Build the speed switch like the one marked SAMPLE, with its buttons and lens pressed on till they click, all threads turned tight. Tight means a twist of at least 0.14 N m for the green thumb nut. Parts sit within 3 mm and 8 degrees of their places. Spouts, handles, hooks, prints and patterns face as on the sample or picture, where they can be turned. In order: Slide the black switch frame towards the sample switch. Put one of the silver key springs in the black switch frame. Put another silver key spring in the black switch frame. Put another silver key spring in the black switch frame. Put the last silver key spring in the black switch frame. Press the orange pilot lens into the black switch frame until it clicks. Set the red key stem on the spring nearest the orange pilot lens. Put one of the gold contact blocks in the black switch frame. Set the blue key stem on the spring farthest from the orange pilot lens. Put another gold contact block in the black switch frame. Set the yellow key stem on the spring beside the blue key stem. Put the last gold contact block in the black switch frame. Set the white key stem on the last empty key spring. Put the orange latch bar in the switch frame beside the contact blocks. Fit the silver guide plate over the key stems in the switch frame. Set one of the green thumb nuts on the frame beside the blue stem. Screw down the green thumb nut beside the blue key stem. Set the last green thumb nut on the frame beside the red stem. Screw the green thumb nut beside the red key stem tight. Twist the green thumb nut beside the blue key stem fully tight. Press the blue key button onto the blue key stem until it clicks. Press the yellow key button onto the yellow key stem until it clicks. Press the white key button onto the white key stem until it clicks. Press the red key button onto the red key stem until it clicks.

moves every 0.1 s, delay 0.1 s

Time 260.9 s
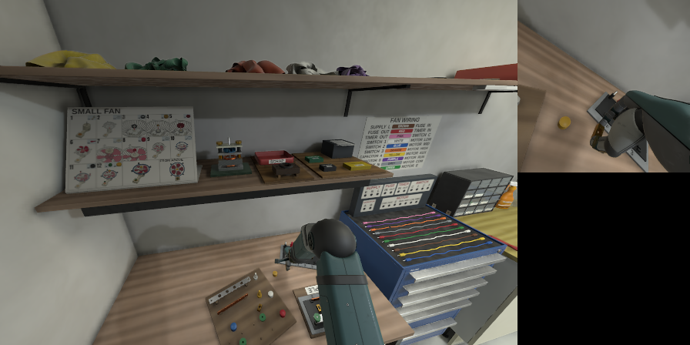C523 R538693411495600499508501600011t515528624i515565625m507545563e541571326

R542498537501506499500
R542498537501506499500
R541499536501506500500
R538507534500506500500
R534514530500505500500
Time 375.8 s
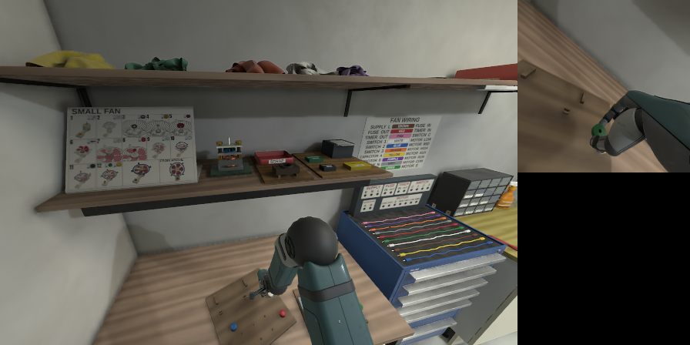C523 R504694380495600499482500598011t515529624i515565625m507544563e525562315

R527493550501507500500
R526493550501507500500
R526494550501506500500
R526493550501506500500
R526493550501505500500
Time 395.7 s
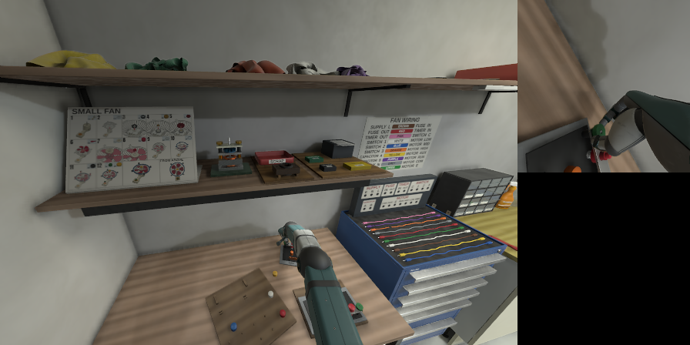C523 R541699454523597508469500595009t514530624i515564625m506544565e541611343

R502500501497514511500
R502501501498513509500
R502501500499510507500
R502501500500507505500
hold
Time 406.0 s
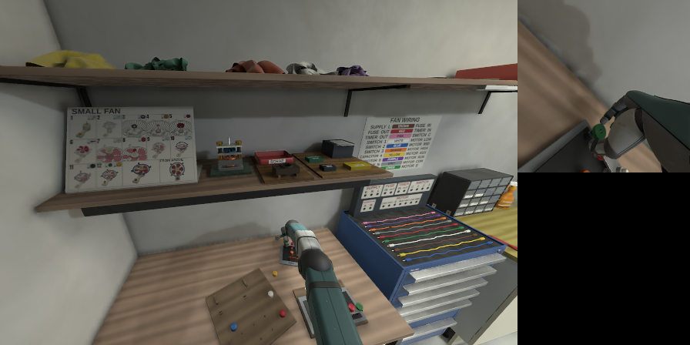C523 R541699454512599502485500599019t515523624i515571625m506543574e542613343

R498500499502486490500
R498501499503487490500
R498500499503490492500
R499500499502494495500
R500500499501497498500
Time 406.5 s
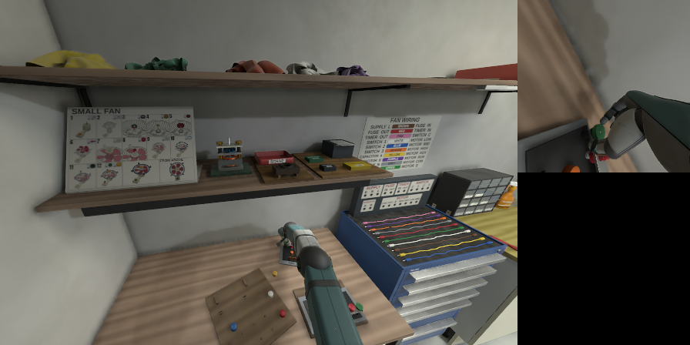C523 R540698454527596511463500593019t515523624i515571625m506543574e541610343

R500500500500499499500
hold
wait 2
Rt500505500i500495500
hold
Rt500505500i500495500
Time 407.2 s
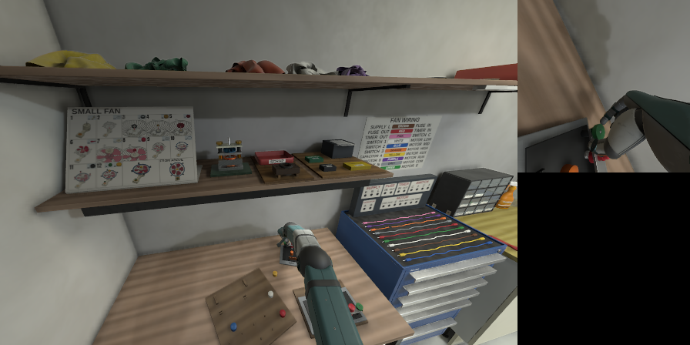C523 R540698454529595512462500592018t515524624i515571625m506543574e540610343

Rt500505500i500495500
Rt500499500i500495500
Rt500504499i500496499
Rt501513496i502488496m500500498
Rt502521493i503481493m500500497
R501500500500501501500t502523493i503480493m500500497
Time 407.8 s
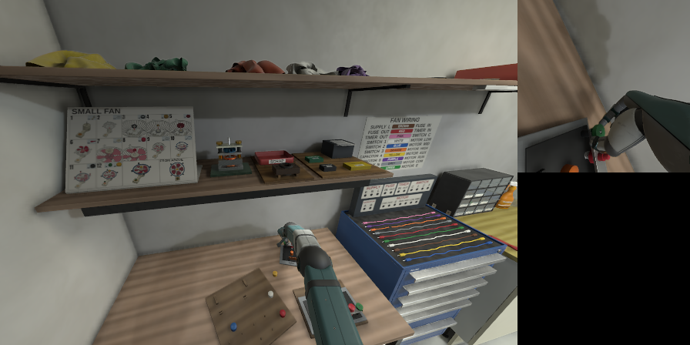C523 R540698454528595512462500592011t515528624i515564625m506543573e540610342

R501501500499504503500t502522493i503480493m500500497
R501501501498507506500m500500497
R502501501497510508500m500500497
R503501501497512509500i503480493m500500497
R503501501498514510500
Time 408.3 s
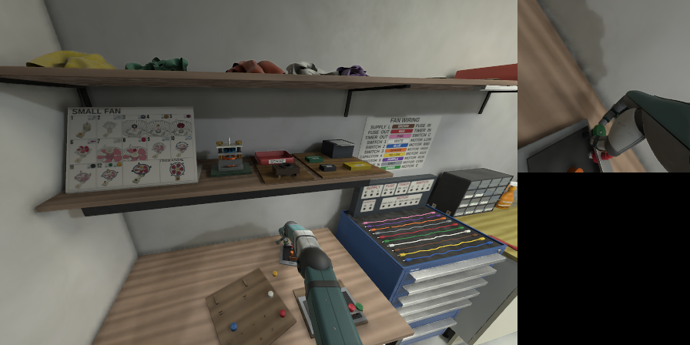C523 R540699454520598506473500596009t514529624i516564625m506543568e541612343

R504501501498514510500m500500497
R504501501498514510500
R505501501499514510500t506521493m500500497
R505501500500515510500
R505501499500515510500
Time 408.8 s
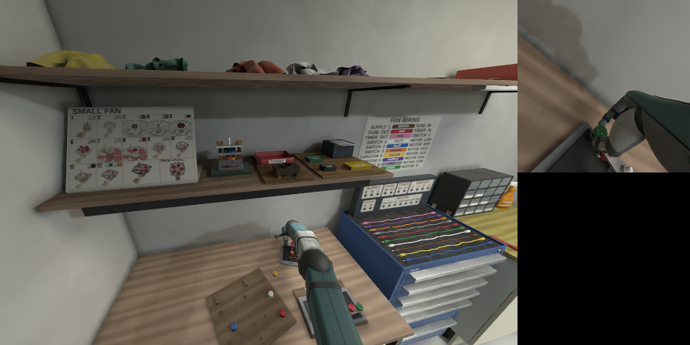C523 R540699454502600500498500600009t511530624i516563625m506543565e542614343

R506501499500515510500t508522493m500501499
R506501499501515510500
R505501498502514510500t509521493
R504501498502512509500
R503501499501509507500
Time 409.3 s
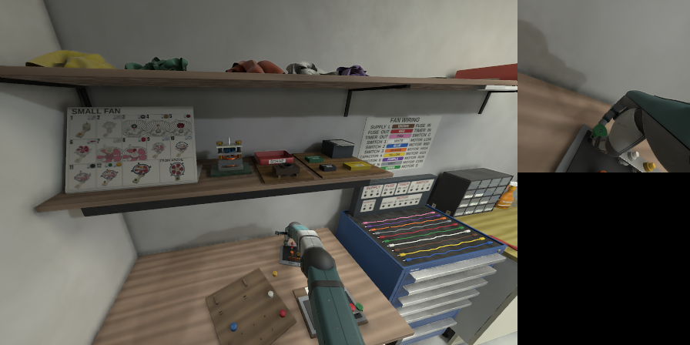C523 R541699454484599504524500597009t511530624i516564625m506544563e543611343

R503501499501506504500
Rt510521493m500501499
R502501499
hold
Rt511521493
R502501499501503502500
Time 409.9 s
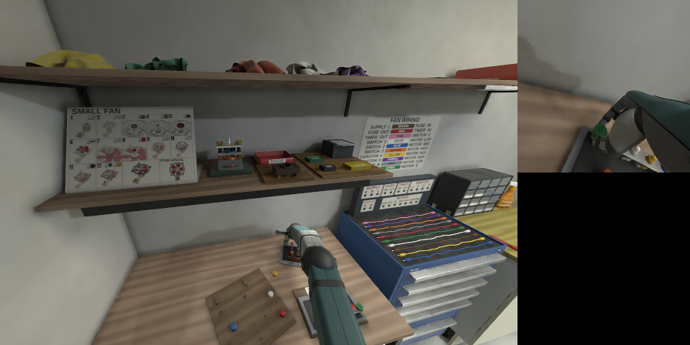C523 R541699454480598507531500595009t511530624i516564625m506545562e544610342

R503501498502508506500
R503501498503511508500t512521493
R503501498503511509500
R503501498503509507500
hold
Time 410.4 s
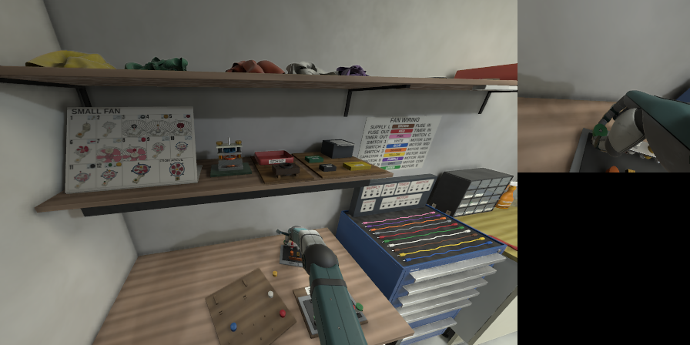C523 R541699454470594515544500590009t512531624i516564625m506545562e544607342

hold
R502501499501503503500t512521493i502480493
R502501498502506505500
R501501498502506505500
R501501499502505504500t513520493i503480493
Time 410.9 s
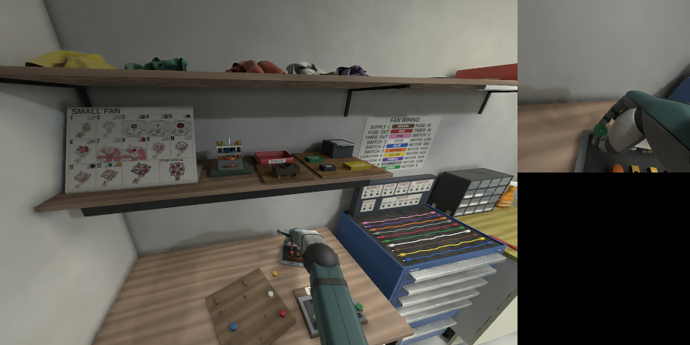C523 R541699454466592520550500587009t513531624i515565625m506545562e544606342

R501501499502504503500
R501501499501503502500
hold
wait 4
Rt507510497i501490497
R501500500t500499500i500499500
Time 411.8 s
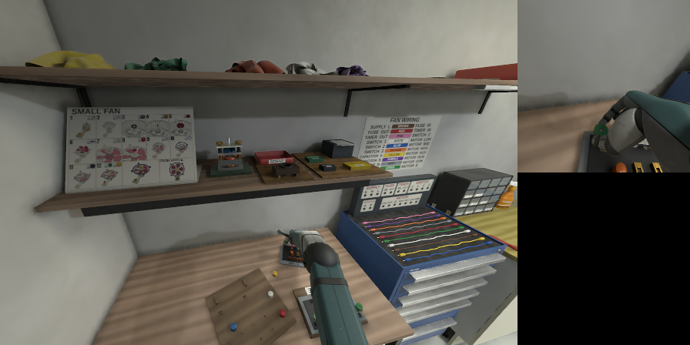C523 R541699454463590524553500584009t513531624i516565625m506545562e544605342

Rt500498500i500502500
R501498500t501496500i500504500
R502489499t502494500i500505499m500499503
R503478499t502494501i500505500m500499506
R508474499498498497500i499502500
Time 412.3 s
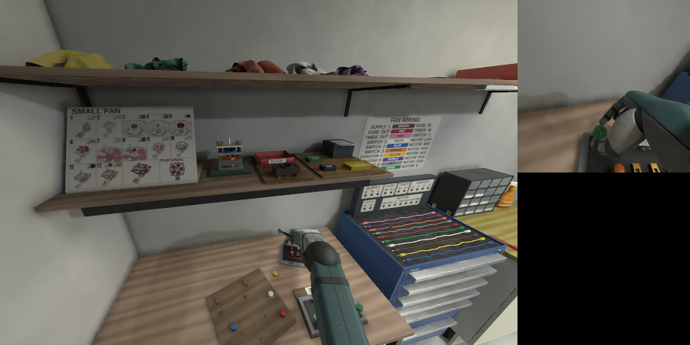C523 R541696454463590523554500584017t514526624i516570625m506545564e544603341

R514478498496495494500m500500506
R519486498495493492500m500500506
R520495498495492491500
R521498498495492491500m500499503
R522499497496491490500m500500502
